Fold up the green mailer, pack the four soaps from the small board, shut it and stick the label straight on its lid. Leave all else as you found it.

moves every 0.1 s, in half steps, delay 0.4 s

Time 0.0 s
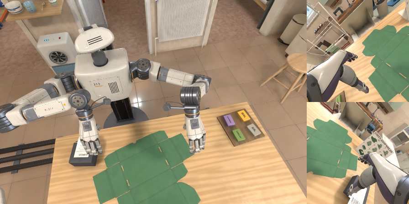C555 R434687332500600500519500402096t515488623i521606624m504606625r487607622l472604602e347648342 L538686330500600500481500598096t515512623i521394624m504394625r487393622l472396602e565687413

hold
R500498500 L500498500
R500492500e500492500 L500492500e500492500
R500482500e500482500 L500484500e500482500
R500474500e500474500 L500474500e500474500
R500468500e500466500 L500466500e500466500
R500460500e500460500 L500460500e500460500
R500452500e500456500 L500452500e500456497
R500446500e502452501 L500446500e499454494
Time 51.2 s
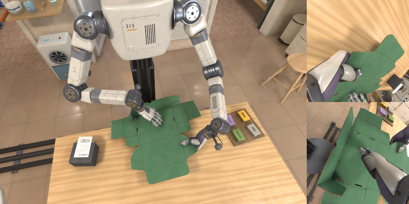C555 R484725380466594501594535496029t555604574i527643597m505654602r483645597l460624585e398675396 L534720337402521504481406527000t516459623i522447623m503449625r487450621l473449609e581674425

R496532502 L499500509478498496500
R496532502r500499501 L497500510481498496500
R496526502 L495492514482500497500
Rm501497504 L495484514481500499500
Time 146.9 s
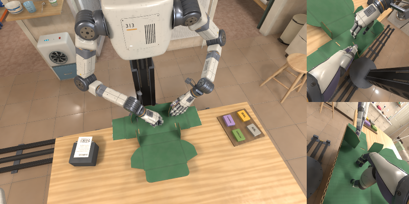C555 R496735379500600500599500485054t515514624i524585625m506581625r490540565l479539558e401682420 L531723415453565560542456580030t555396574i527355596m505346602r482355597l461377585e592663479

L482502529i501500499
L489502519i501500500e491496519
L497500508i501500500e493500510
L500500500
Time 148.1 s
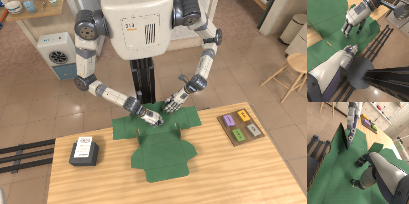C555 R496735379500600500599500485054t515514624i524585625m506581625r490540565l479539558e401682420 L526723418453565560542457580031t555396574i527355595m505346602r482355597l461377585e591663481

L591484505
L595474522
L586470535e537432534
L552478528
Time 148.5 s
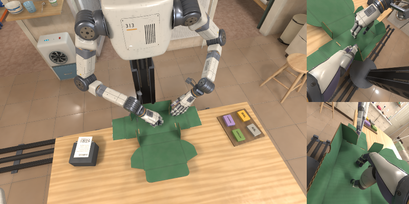C555 R496735379500600500599500485054t515514624i524585625m506581625r490540565l479539558e401682420 L537723414453565560542456580030t555396574i527356596m505346602r482355597l461377585e596659479

L520492510
hold
hold
L498500499
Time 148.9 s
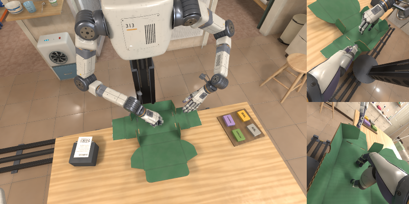C555 R496735379500600500599500485054t515514624i524585625m506581625r490540565l479539558e401682420 L555718419453565560542457580030t555396574i527356596m505346602r482355597l461377585e604647484

L496500519
L485500554
L472502579
L460504585
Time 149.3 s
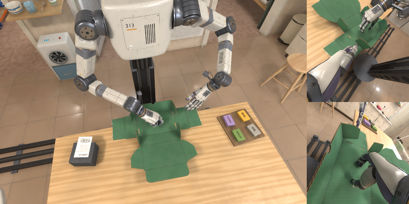C555 R496735379500600500599500485054t515514624i524585625m506581625r490540565l479539558e401682420 L556717420453565560542456580030t555396574i527356596m505346602r482355597l461377585e604647484

L449506577
L438508568
L427512548
L420516518e460536518
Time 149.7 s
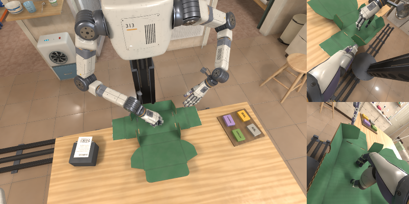C555 R496735379500600500599500485054t515514624i524585625m506581625r490540565l479539558e401682420 L552717431453565560542456580030t555396574i527356596m505346602r482355597l461377585e602640494

L418518487e456562500
L416520466e452578485
L437508454e463568476
L472484450
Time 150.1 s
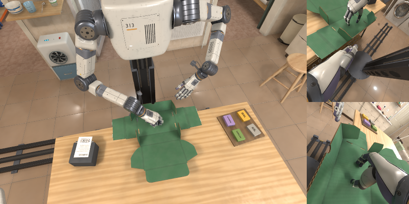C555 R496735379500600500599500485054t515514624i524585625m506581625r490540565l479539558e401682420 L538719444453565560542456580030t555396574i527356596m505346602r482355597l461377585e595641501

L499470454
L506476465
L504488474
L502494477m499499499
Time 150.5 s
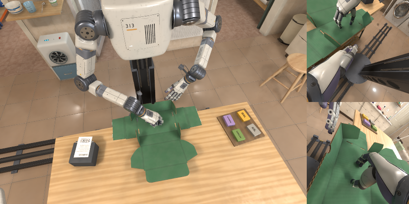C555 R496735379500600500599500485054t515514624i524585625m506581625r490540565l479539558e401682420 L524722437453565560542456579030t555396574i527356596m505346602r482355597l461377585e588654497

L502496484
L501498491m500499498r500499499
Lm500501500
Lm500500499
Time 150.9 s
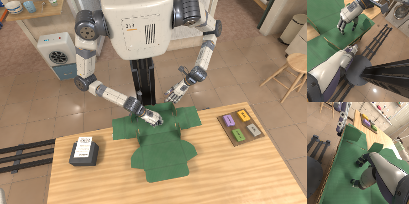C555 R496735379500600500599500485054t515514624i524585625m506581625r490540565l479539558e401682420 L525718430453565560542456580030t555396574i527356596m505347602r482355597l461377585e590656493

L498504506
L496510522m500498498r500500499
L515500541m500499499r500499498
L550474554r500501500e536420542
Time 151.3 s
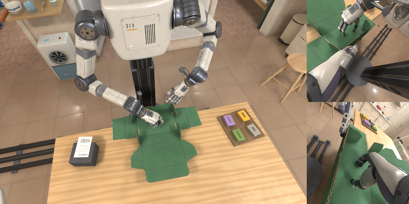C555 R496735379500600500599500485054t515514624i524585625m506581625r490540565l479539558e401682420 L525717429453565560542456579029t555396574i527356596m504348603r482355597l461377585e590657492

L574450537491508499500m500501501e553402529
L576436501478522496500e559412504
L561434458468534494500
L544442426459542492500
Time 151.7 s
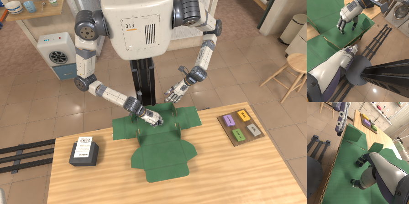C555 R496735379500600500599500485054t515514624i524585625m506581625r490540565l479539558e401682420 L527717435453565560542456580030t555396574i527356596m504346601r482354596l461377585e593648498

L525462404456546493500
L508486392455548494500
L499502383456548495500e511568407
L495508382456546495500e493576411
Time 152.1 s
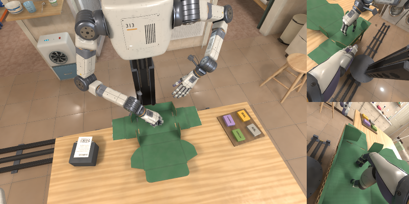C555 R496735379500600500599500485054t515514624i524585625m506581625r490540565l479539558e401682420 L541705433465576554554468578030t555396574i527356596m504347602r482355597l461377585e604636495

L491508380458546497500e483576408
L491508380464544498500e479570403
L489510376480538503500e459580386
L484512372507532510500e443582354
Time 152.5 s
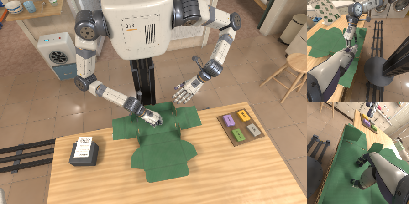C555 R496735379500600500599500485054t515514624i524585625m506581625r490540565l479539558e401682420 L544703411485592536577488563030t555396574i527356596m504347602r482355597l461377585e607647476

L478510370528528516500e434566326
L475508368537526517500
L475508375537524514500
L477508389532522514500
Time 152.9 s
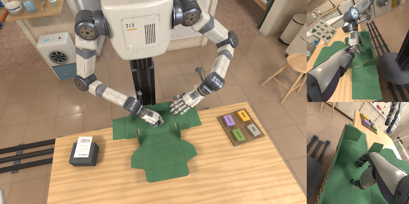C555 R496735379500600500599500485054t515514624i524585625m506581625r490540565l479539558e401682420 L543705386493598521592498539030t555396574i527356596m504347602r482355597l461377585e600663453

L481508404527520510500
L489506437518512506500
hold
hold
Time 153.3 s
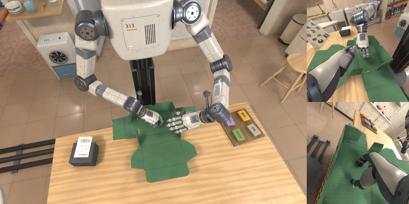C555 R496735379500600500599500485054t515514624i524585625m506581625r490540565l479539558e401682420 L538707362488588546598502521030t555396574i527356596m504347602r482355597l461377585e586667416

hold
L501502498
Lt503506502i498506507m500513512r502510510l502503504
Lt504506502i497504505r503512511l504503504
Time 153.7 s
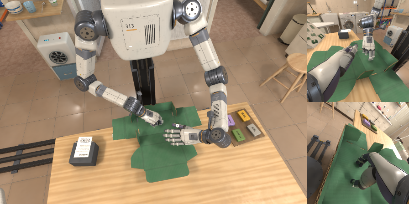C555 R496735379500600500599500485054t515514624i524585625m506581625r490540565l479539558e401682420 L536707352488582557599505514030t555396574i527356596m504347602r482355597l461377585e579664404

Lt523515503i497505506m499513511r503512511l503503504
Lt531521502i498506506m500514509r501513509l499507507
Lt529523502i499508508m500515509r498514509l493512509
Lt520523502i499510508m500515508r494515508l494512508
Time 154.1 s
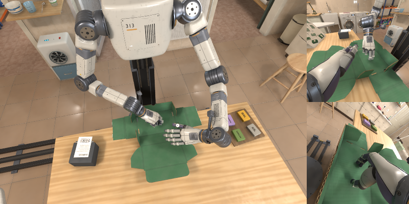C555 R496735379500600500599500485054t515514624i524585625m506581625r490540565l479539558e401682420 L536707352488582556599505514027t556399576i526359600m504354609r483361603l462379587e579664404

Lt512521504i499509507m500515506r495515507l494513507
Lt507520507i499509506m500511504r498515506l495513506
Lt505523508i500507505m500508502r501515505l496514505
Lt502525509i500507505m500506501r502515504l500513504
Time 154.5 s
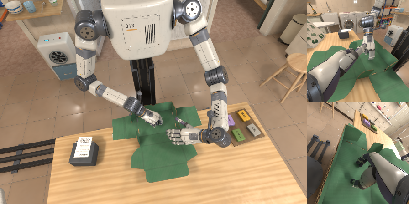C555 R496735379500600500599500485054t515514624i524585625m506581625r490540565l479539558e401682420 L536707352488582556599505514037t588422579i523367608m504372621r484378616l459389596e579664404

Lt500524508i500508505m500505500r502515503l503512504
Lt499524506i499512506m500504500r502516502l504512503
Lt499525504i499514506m500504499r502516501l504512502
Lt498522502i499512504m500504499r502512500l503510501
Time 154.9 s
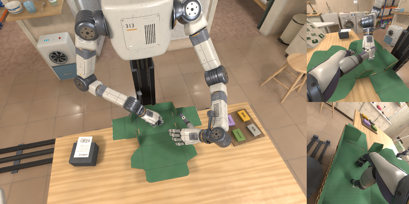C555 R496735379500600500599500485054t515514624i524585625m506581625r490540565l479539558e401682420 L536707352488582556599505514052t599450587i522378616m504387626r481398623l453407604e579664404

Lt494518505i500506502r501509499
Lt474519518i501501501m501501500r502517495l503508500
Lt452520524i502498500m501499500r505532478l511523492
Lt431517521i502498500m502499500r505534457l517532475
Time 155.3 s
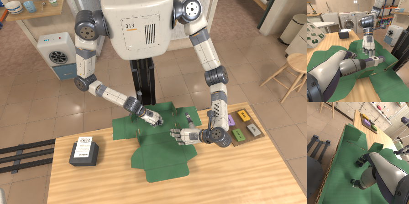C555 R496735379500600500599500485054t515514624i524585625m506581625r490540565l479539558e401682420 L536707352488582556599505514073t597481595i521393624m504393626r484419626l458422608e579664404

Lt449510510r503520452l515527460
Li501499500r501504467l506512465
Lt488501500
Lr500499495l502500494
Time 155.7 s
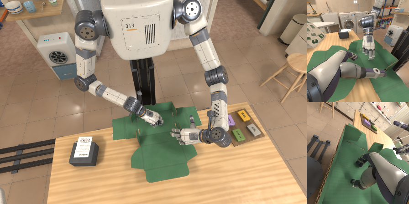C555 R496735379500600500599500485054t515514624i524585625m506581625r490540565l479539558e401682420 L536707352488582556599505514096t559506618i523395625m505394626r489449610l468443603e579664404

Lt496495501i500506501m500504500l501499496
L499508502t499493501i500508501
L496514505t500492501i500507501m500504500r500500499
L496520509t500494501i500505500m500504500
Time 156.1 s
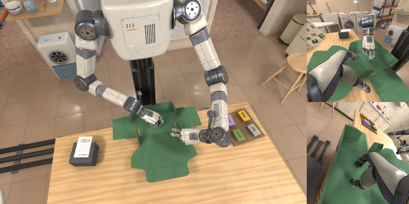C555 R496735379500600500599500485054t515514624i524585625m506581625r490540565l479539558e401682420 L536707352488582556599505514096t517512623i524394624m506394626r490460568l478462563e579664404

L496522512t500495500i500504500m500504500
L498524513t500496500i500504500m500504500
L498524513t500497500i500504500m500504500
L498524513t500496500i500504500m500504500
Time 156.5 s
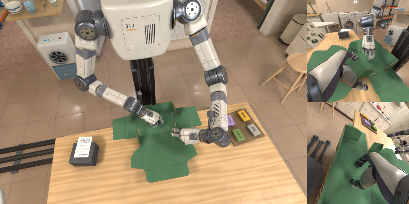C555 R496735379500600500599500485054t515514624i524585625m506581625r490540565l479539558e401682420 L536709353488582556599505514089t515504624i524403626m506398626r490460566l479461560e579665405

L498522513t500496500i500504500m500504500
L498522513t500496500i500504500m500505500
L496522512t500496500i500504500m500505500
L496520512t500496500i500504500m500505500
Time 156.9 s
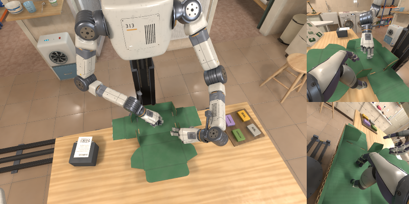C555 R496735379500600500599500485054t515514624i524585625m506581625r490540565l479539558e401682420 L535714356488582556599505514078t515499625i524409626m506404626r490460566l479461560e579667408

L497518510t500496500i500504500m500505500
L497518510t500496500i500504500m500505500
L497516508t500496500i500505500m500505500
L498514506t500496500i500505500m500505500
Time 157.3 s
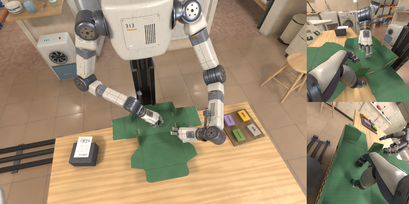C555 R496735379500600500599500485054t515514624i524585625m506581625r490540565l479539558e401682420 L535718359488582556599504514068t515494625i524414626m506410626r490460566l479461560e579669411

L499512504t500496500i500505500m500505500
L498510503t500496500i500505500m500505500
L499506502t500496500i500505500m500505500
Lt500496500i500505500m500505500
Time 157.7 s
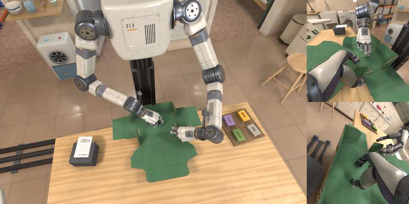C555 R496735379500600500599500485054t515514624i524585625m506581625r490540565l479539558e401682420 L534721361488582556599505514057t515489625i524419626m506416626r490460566l479461560e579670412

Lt500496500i500506500m500506500
Lt500496500i500506500m501506500
Lt500496500i500506500m501506500
Lt500495500i500506500m500506500
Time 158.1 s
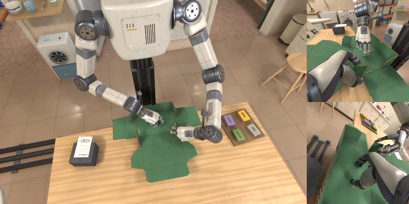C555 R496735379500600500599500485054t515514624i524585625m506581625r490540565l479539558e401682420 L534723362488582556599505514046t515485625i524426626m506422626r490460566l479461560e578670413

Lt500495500i500506500m500506500
Lt500495500i500506500m500506500
Lt500495500i500506500m500506500
Lt500495500i500506500m500506500
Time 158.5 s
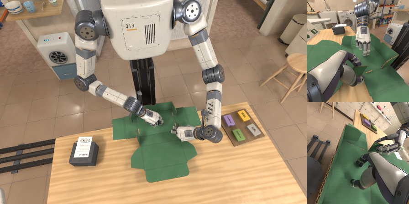C555 R496735379500600500599500485054t515514624i524585625m506581625r490540565l479539558e401682420 L534723362488582556599505514033t515480625i524433626m507430626r490460566l479461560e578670413

Lt500494500i500506500m500506500
Lt500494500i500506500m500506500
Lt500494500i500506500m500506500
Lt500494499m500506499
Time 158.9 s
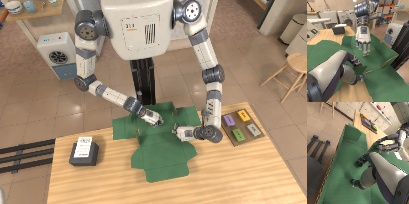C555 R496735379500600500599500485054t515514624i524585625m506581625r490540565l479539558e401682420 L534723362488582556599505514020t515474625i524441626m506438626r490460566l479461560e578670413

Lt500494499i500503499m500505499
Lt500495500
Lt500495499i499505499m500502499
Lt502482493i497511496m499508495r500499498l500500498
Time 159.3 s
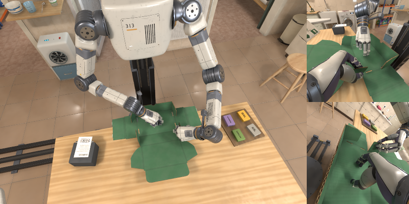C555 R496735379500600500599500485054t515514624i524585625m506581625r490540565l479539558e401682420 L534723362488582556599505514005t515467625i524447626m506445626r490460566l479461560e578670413

Lt504470485i495517492m498514491r500500497
Lt504467482i494519491m498516490r500500497l501500497
Lt504467483i494519491m498516491r500500497
Lr500500497l501499497
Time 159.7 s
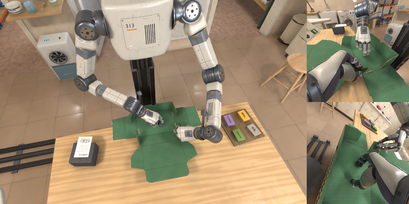C555 R496735379500600500599500485054t515514624i524585625m506581625r490540565l479539558e401682420 L534723362488582556599505514000t515464625i524450626m507448625r490460566l479461560e578670413

Lr500500497
Lt505466482r500500497l500500498
L500502500497500498500r500499497l500500498
L498500506490498497500
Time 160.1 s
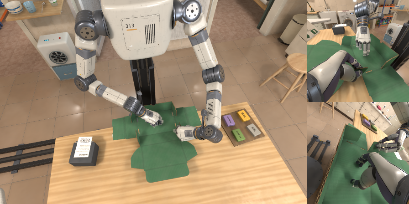C555 R496735379500600500599500485054t515514624i524585625m506581625r490540565l479539558e401682420 L534723362488582556599505514000t515462624i524451625m506449624r490460562l479461556e578670413

L496498512482498494500r500499498l500499498
L496498519476500492500
L494498525470500490500
L493500527467498491500r499499499l500499499
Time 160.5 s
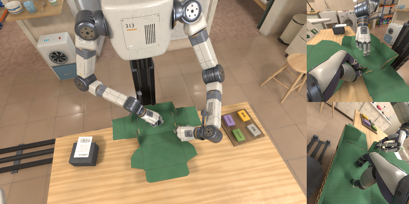C555 R496735379500600500599500485054t515514624i524585625m506581625r490540565l479539558e401682420 L534723362489583555599504515000t515463624i524452625m506450624r490459558l479460553e580671415

L493502527466496492500
L494504528466496492500
L493506530467496491500
L492508529467494491500
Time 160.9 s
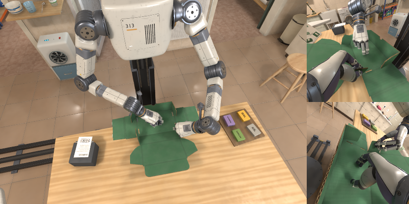C555 R496735379500600500599500485054t515514624i524585625m506581625r490540565l479539558e401682420 L533722366493592538599501515000t515462624i524452625m506450624r490459557l479459552e585672426

L490510527467492488500
L490512527467490488500
L488516526467490491500
L489518525467488491500
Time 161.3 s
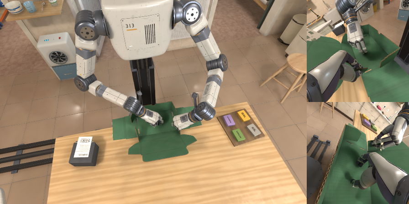C555 R496735379500600500599500485054t515514624i524585625m506581625r490540565l479539558e401682420 L532723371499599514598498518000t514462624i524452625m506450624r490458556l478458551e590672440

L489520525467488491500
L492520521468488494500
L493520520472490494500
L493518517476490495500
